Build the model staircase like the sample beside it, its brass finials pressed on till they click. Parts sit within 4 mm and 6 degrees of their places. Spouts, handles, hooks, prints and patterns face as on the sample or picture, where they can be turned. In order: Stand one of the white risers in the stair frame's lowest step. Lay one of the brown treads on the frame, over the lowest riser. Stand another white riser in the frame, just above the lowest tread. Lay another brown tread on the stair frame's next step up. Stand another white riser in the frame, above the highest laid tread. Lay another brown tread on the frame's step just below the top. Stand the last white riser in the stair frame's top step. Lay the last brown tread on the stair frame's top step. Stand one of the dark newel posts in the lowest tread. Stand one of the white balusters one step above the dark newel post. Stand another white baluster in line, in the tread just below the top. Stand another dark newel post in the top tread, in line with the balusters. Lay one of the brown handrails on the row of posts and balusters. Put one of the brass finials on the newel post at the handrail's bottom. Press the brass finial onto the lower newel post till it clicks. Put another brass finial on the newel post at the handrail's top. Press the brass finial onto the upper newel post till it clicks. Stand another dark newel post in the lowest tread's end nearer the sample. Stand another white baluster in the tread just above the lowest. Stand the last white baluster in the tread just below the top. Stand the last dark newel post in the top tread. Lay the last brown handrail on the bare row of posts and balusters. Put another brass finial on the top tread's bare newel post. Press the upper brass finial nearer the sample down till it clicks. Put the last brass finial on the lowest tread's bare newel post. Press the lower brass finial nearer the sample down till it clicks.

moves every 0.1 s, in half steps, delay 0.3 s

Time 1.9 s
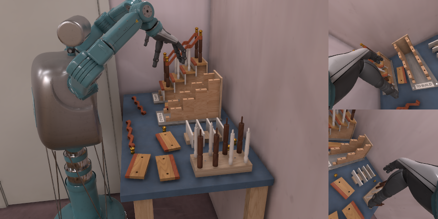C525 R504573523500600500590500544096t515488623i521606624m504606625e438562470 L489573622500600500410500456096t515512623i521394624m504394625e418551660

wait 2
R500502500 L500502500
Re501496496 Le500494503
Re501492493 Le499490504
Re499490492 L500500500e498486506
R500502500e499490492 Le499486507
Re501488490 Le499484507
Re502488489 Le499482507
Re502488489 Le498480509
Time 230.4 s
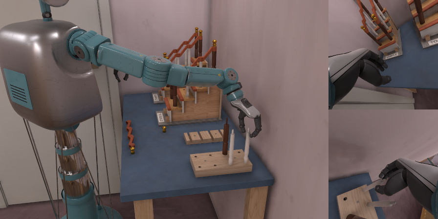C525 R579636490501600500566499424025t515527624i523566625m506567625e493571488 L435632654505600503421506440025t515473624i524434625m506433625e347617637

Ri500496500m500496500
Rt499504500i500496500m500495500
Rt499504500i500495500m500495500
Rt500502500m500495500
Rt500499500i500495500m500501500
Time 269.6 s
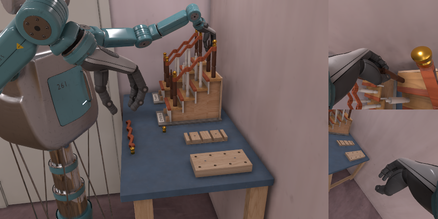C525 R479557386505600505591493541026t515527624i524567626m507567626e399548390 L559585630501600503425503434013t515468624i524441625m506440625e472563614

hold
hold
L500510500t501488496i498506498m500507497
L500502500500500500500t499500500i500501500m500501500
L501500498t500501500i500499500m500499500
Lt500501500i500498500m500498500
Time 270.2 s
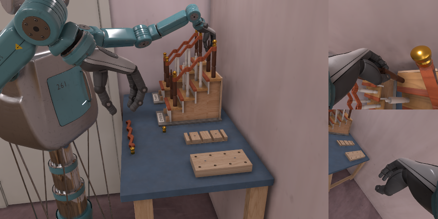C525 R478557385505600505591493541026t515527624i524567626m507567626e399548390 L559586630502600503425503434013t515468624i524441625m506440625e472564614

Lt501501500i500497500m500498500
Lt500502500i500497500m500497500
Lt500503500i500497500m500497500
Lt500502500m500497500
Lt500501500i500498500
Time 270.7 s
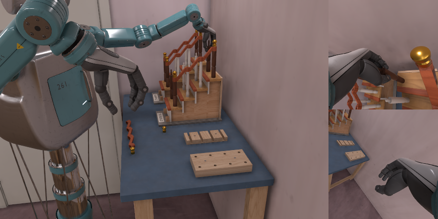C525 R479557386505600505591493541026t515527624i524567626m507567626e399548390 L559585630502600504425504434018t515471624i524438625m507438625e471564615

L500498500t500501500i500497500m500498500
L500492500t500504500i500495500m500495500
L500484500m500496500
L500466500
L500450500i499498500
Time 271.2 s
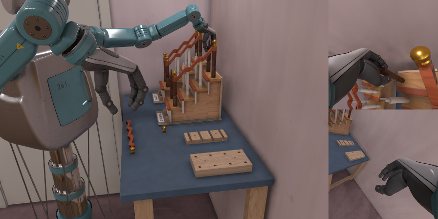C525 R479557386505600505591493541026t515527624i524567626m507567626e399548390 L559585630502600503425503434024t515473624i524435625m507434626e471564615

L500430497498502499500
L498416493500504497500
L495410485501512496500
L491412471500520494500
L487430454498528493500
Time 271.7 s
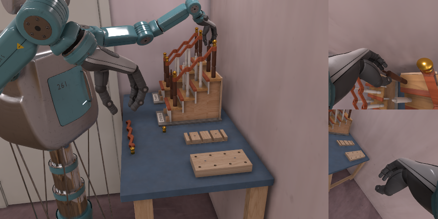C525 R479557386505600505591493541026t515527624i524567626m507567626e399548390 L559575630502600503425503435032t515477624i524430625m507430626e474558612

L484456439501534493500
L479486424502538494500
L475512410501542496500e482534527
L474530404501542498500
L475542407502542501500
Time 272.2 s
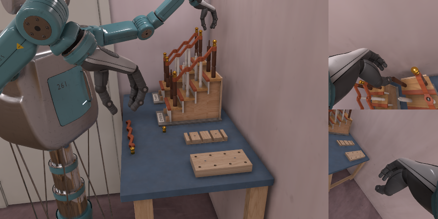C525 R479557386505600505591493541026t515527624i524567626m507567626e399548390 L557555620508600502413508451032t515477624i523430625m507430626e474553612

L480558416500540503500
L487572426502538504500
L495580435502536507500
L500578439500530506500
L503566444499520504500
